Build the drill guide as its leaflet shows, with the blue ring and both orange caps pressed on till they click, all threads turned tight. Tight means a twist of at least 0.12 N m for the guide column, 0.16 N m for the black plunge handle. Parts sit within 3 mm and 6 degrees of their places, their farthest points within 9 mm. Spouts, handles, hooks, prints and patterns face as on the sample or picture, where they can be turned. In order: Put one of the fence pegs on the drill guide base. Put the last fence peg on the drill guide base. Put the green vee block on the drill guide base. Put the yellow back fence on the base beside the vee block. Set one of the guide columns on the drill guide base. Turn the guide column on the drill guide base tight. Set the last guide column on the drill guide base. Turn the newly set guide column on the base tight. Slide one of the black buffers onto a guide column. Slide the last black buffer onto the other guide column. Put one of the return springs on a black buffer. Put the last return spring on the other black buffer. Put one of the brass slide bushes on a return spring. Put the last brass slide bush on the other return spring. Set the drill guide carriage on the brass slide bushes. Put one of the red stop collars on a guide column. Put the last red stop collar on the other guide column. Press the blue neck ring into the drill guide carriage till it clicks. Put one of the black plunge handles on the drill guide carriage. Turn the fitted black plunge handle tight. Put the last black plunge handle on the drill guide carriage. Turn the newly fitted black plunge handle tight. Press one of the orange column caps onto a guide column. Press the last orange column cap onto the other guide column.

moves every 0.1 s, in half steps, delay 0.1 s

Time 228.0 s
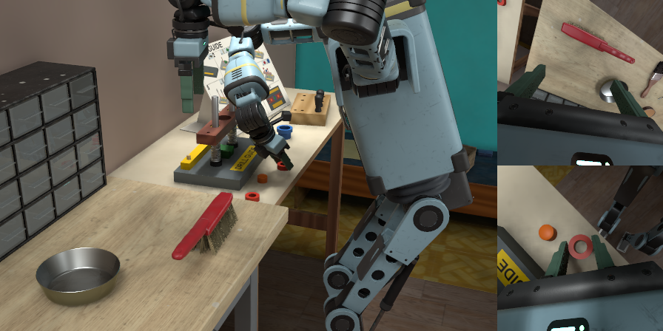C524 R531692688547581535559500420039e501602731 L477602551500600500491500400110e547552523

R499396494500538500500
R499396494500538500500
R495396495500538498500e526436555
R489398494500540498500e529440548
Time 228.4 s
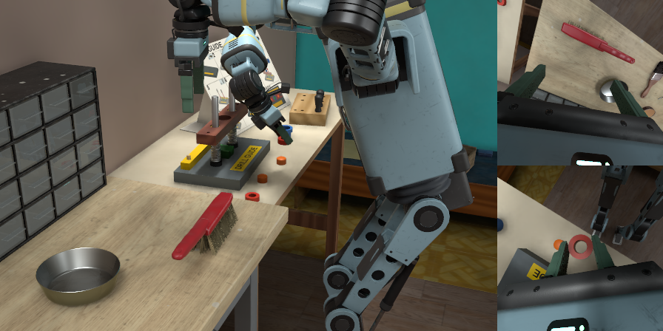C524 R531668687555581519533500406039e506584745 L477602551500600500491500400110e547552523

R479398493500540498500e533442548
R473400494500538498500
R461406494500538500500
R448414491500538500500
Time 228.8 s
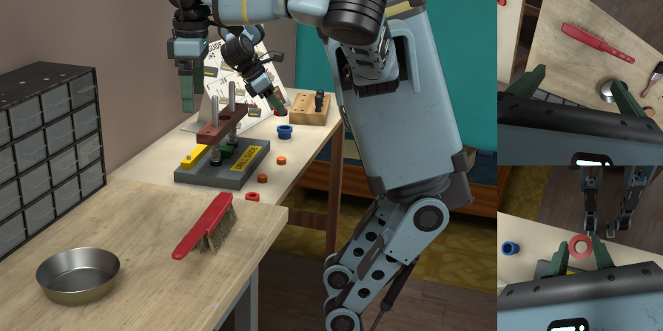C524 R527649686558581504508500400039e511575753 L477601551500600500491500400110e547552523

R430428490500538498500e518472515
R416444490500538498500e509480505
R402464492500538500500e499492496
R396482491500538500500e492504487
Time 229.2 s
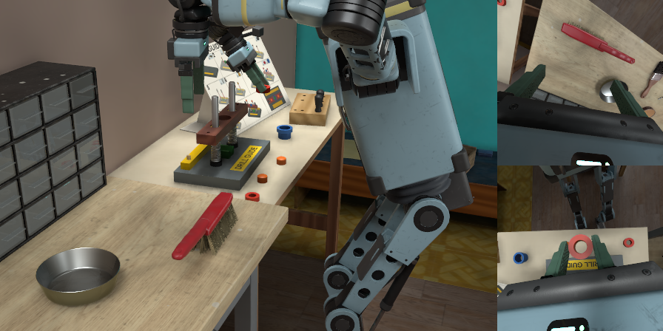C524 R513633684558581488479500402039e516569756 L477602551501600500491500400110e547552523

R396496491500538500500e485512482
R398504491500538500500
R412516491500532502500e482534487
R432526494500526502500e482540490
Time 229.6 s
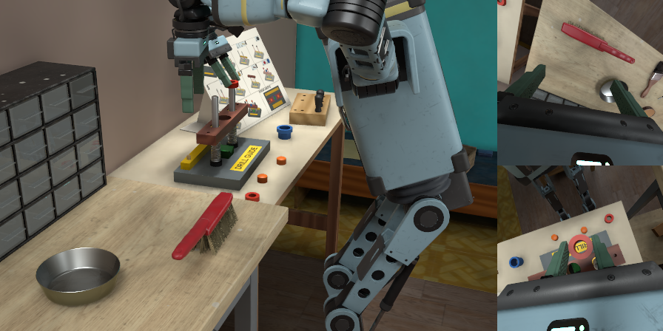C524 R490631682552581472452500412039e513571753 L477601551500600500491500400110e547552523

R465520497500516500500
R490508497
R500500498
hold
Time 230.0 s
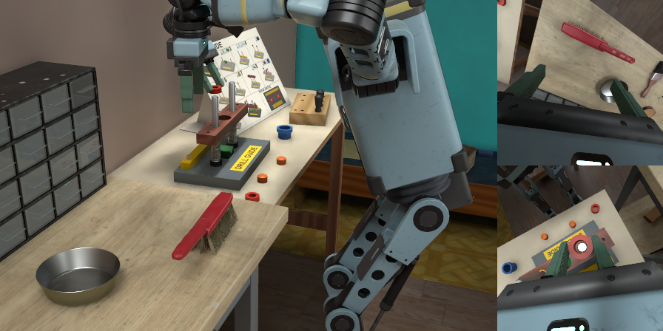C524 R481635681548581466441500419039e510577751 L477602551500600500491500400110e547552523

R500502500
R500512500
R502522500502500500500
R502528500
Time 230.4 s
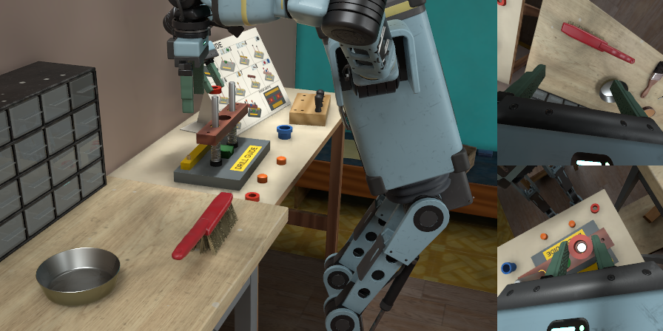C524 R481636681548581466441500419039e510577751 L477602551500600500491500400110e547552523

R500532500
R498548500
R498564500e491530495
R500574500e493532497
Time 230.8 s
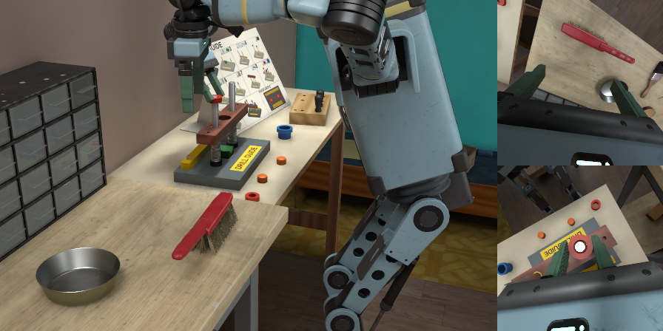C524 R481643681548581466441501419039e509581751 L477602551500600500491500400110e547552523

R500570500e491534493
R500554500e493528495
R500536502e495518497
R500520500
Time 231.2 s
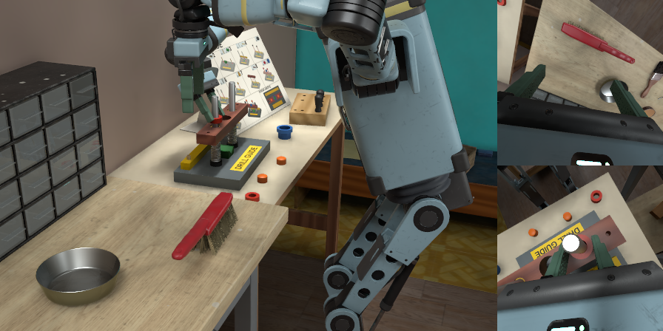C524 R482657681548581466442501419039e508588750 L477602551500600500491500400110e547552523

hold
hold
hold
R500500500500500500512
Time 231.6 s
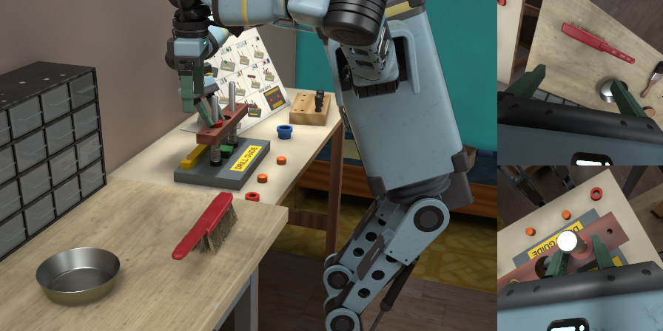C524 R482660681548581466442501419039e507589750 L477602551500600500491500400110e547552523

hold
hold
hold
R493490505
R482470513
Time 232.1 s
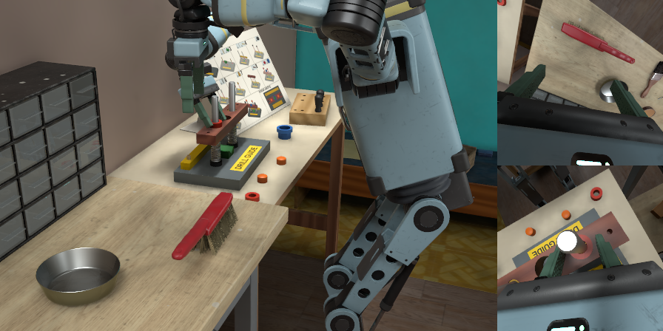C524 R482660681548581466442501419051e507589750 L477602551500600500491500400110e547552523

R483448511
R504432499500498500500
R534434481503492504500e508452501
R561454461505484507500e507450493
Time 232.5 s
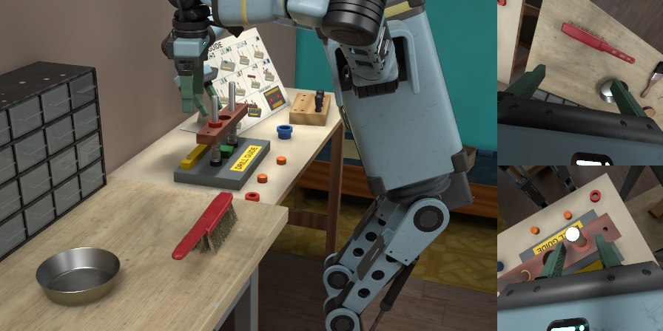C524 R480650682548581467442501419051e508585751 L477602551500600500491500400110e547552523

R577476448508478511500e504456485
R583492445508476513500e499466478
R580498442506476513504e495466466
R576502436504476514500
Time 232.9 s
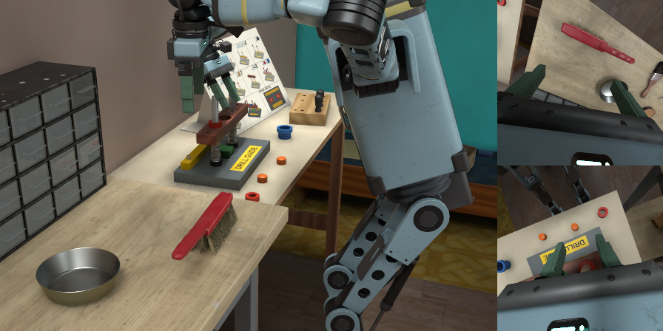C524 R495643673546586478454501411051e509575748 L477602551501600500491500400110e547552523

R562502426504474514504
R544502415504474514500
R521516412504474514503
R498540419502476514500e481510400
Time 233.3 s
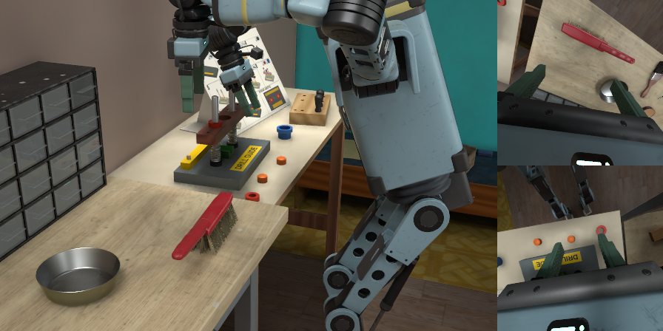C524 R508643657539591489472500404058e506570734 L477601551500600500491500400110e547552523

R489566437502478514500
R488586461502484512500
R491602481499490506500
R495604493e488558473
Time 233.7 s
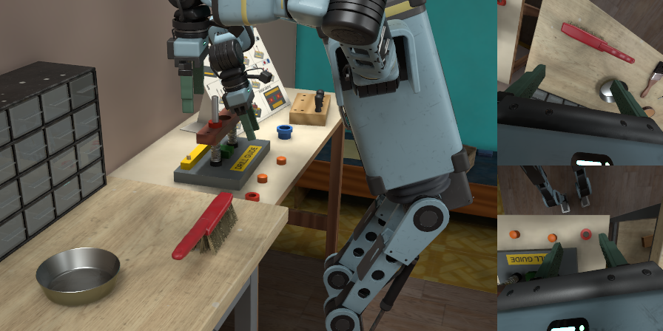C524 R507656643532595497488501401061e502575715 L477602551500600500491500400110e547552523

R498606498e491556477
R498604500500500502500
R498596500
R498578500
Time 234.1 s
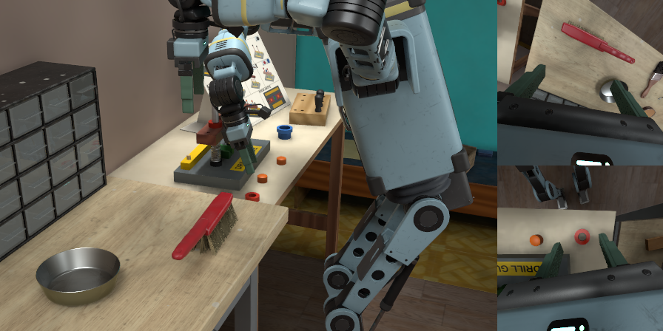C524 R507682642531595497490500401061e500592709 L477602551500600500491500400110e547552523

R500556500
R500526502
hold
hold
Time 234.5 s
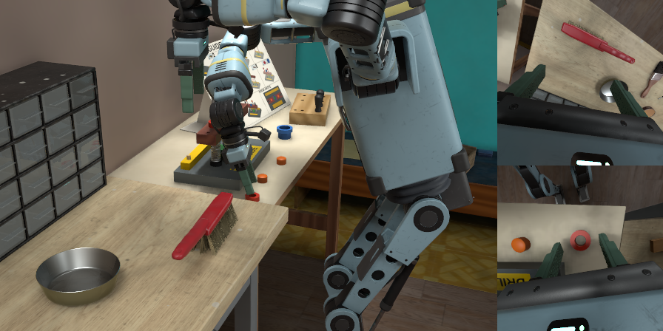C524 R506691642531595497490500401061e500597708 L477602551500600500491500400110e547552523

hold
hold
R504516499
R508532499e503516490
R508536499e502518488
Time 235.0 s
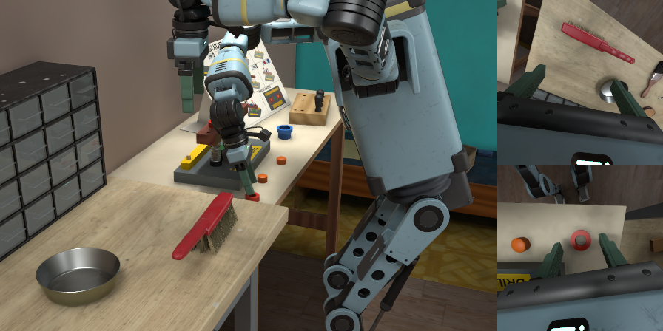C524 R507692642531595497490500401061e500598708 L477602551500600500491500400110e547552523

R506530499
R504520499
R500506500
hold
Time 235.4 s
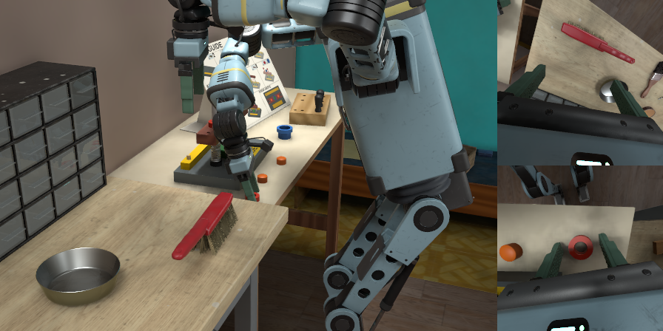C524 R508699642531595497490500401061e500602706 L477602551501600500491500400110e547552523

R500500500500500500497
hold
R500500500500500500497
hold
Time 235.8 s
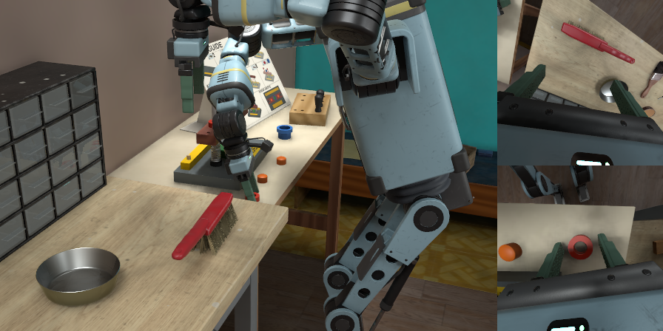C524 R508699642531595497490500401058e500602706 L477602551500600500491500400110e547552523

R500500500500500500497
hold
R500500500500500500497
hold
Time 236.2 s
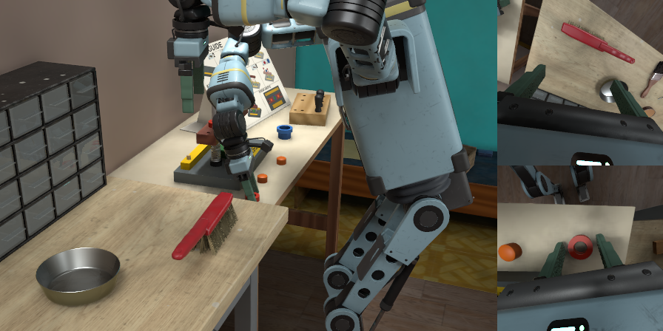C524 R508699642531595497490500401050e500602706 L477602551500600500491500400110e547552523

R500500500500500500497
hold
R500500500500500500497
hold
